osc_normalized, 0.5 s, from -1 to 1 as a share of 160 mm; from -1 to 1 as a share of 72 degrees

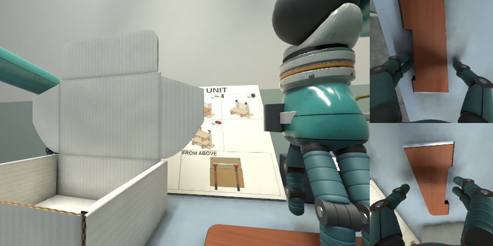R 359 -93 41, -1 0 -100, -99 17 1, 88, tips 0 -54 145, 12 52 147, -12 52 147. L 606 485 17, 0 0 -100, -9 -100 0, 88, tips 0 53 145, 12 -52 147, -12 -52 147. Base. Camera 182 15 150, 99 17 1, 17 -99 0

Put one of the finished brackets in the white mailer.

[-0.004, 0.033, -0.065, 0.000, 0.000, 0.000, -0.41, 0.000, 0.000, 0.000, 0.000, 0.000, 0.000, 0.000, 0.000, 0.000, 0.000, 0.000, 0.000, 0.000, 0.000, 0.000, -0.40, 0.000, 0.000, 0.000, 0.000, 0.000, 0.000, 0.000, 0.000, 0.000, 0.000, 0.000, 0.000]
